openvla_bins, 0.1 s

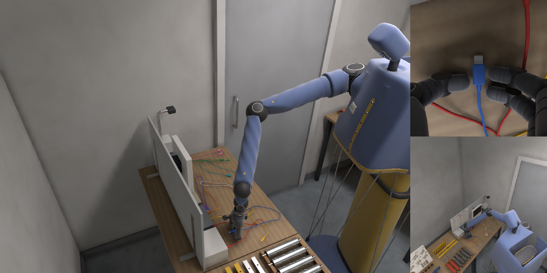R 168 537 1666, -5 78 63, -8 -63 77, 23, tips 0 -23 159, 15 22 160, -15 22 160. Base. Camera 1389, -3 -83 -56

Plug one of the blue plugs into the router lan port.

127 129 127 128 128 128 38 128 128 128 128 128 128 128 128 128 128 128 128
